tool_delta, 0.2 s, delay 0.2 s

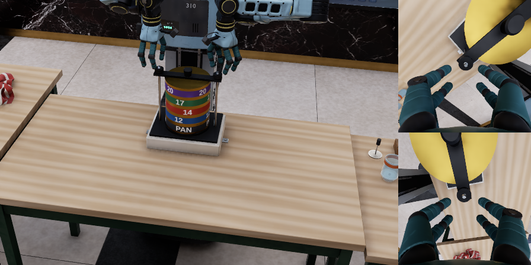R -133 843 1590, 0 100 0, -33 0 -94, 47, tips 18 -31 131, 19 32 131, -19 31 131, -19 -31 131. L 103 843 1564, 1 100 0, -64 0 77, 46, tips 19 31 131, 19 -31 131, -19 -31 131, -19 31 131. Base. Camera 1145, 2 58 81, 100 -3 0

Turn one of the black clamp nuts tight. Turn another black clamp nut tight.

R423513471500500500499t500500500i500500500m500499500r500500500 L448442471500500500501t500500500i500499501m500500499r500500500 B500500500
